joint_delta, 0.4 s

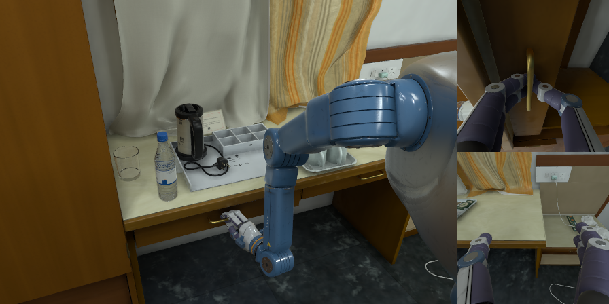R joints 130 68 102 100 -33 -95, 598 -424 836, 89 28 -36, 31 -95 4, 126, tips 0 -75 146, 12 74 147, -12 74 147. L joints 57 10 77 22 102 11, 454 416 600, 86 51 -8, -8 -2 -100, 0, tips 0 3 143, 12 -4 145, -12 -8 146. Torso joints 666. Camera -439 485 1384, 86 -7 -51, -8 -100 0

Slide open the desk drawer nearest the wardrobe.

R501502501498501500500t500500500i500500500m500500500 L506500513500507502501t500484491i500514493m500518492
